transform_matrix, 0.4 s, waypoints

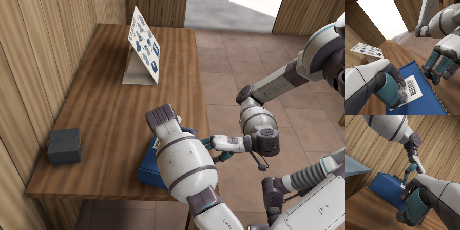R 513 32 828, 59 -2 -81, 81 -3 59, 35, tips 22 30 153, 30 86 155, 6 84 154. L 645 14 878, 1 0 -100, 9 100 0, 18, tips 20 -40 152, 30 -78 154, 6 -79 154. Base. Camera 633 734 1673, 1 -74 -67, -99 -8 7
right matrix: 0.032 0.809 0.588 0.513 0.999 -0.025 -0.019 0.032 -0.001 0.588 -0.809 0.828; gripper: 0.035; thumb: 0.022 0.030 0.153; index: 0.030 0.086 0.155; middle: 0.006 0.084 0.154
left matrix: -0.996 0.094 0.009 0.645 0.094 0.996 -0.001 0.014 -0.009 0.000 -1.000 0.878; gripper: 0.018; thumb: 0.020 -0.040 0.152; index: 0.030 -0.078 0.154; middle: 0.006 -0.079 0.154
base: 0.000 0.000 0.000

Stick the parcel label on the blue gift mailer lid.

right matrix: 0.031 0.809 0.586 0.515 1.000 -0.024 -0.019 0.032 -0.001 0.587 -0.810 0.827; gripper: 0.037; middle: 0.006 0.088 0.155
left matrix: -0.995 0.096 0.003 0.613 0.096 0.995 0.000 0.020 -0.003 0.000 -1.000 0.874; gripper: 0.022; thumb: 0.022 -0.037 0.153; index: 0.030 -0.079 0.154; middle: 0.006 -0.080 0.154
